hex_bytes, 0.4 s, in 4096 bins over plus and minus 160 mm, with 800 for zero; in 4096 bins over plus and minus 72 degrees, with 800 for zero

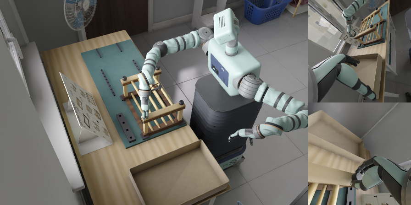R -24 1283 995, 0 100 1, -9 1 -100, 21, tips 13 22 105, 18 55 105, 4 55 105. L 431 1208 782, 0 100 0, 97 0 -26, 81, tips 13 10 103, 18 -89 104, 3 -90 105. Base. Camera 1489, 1 76 64, 100 -1 0

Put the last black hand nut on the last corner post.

7EF80C8357FE7F18A1EE9800800800800800800800800800800800800800800800000800800800800800800800800800800800800
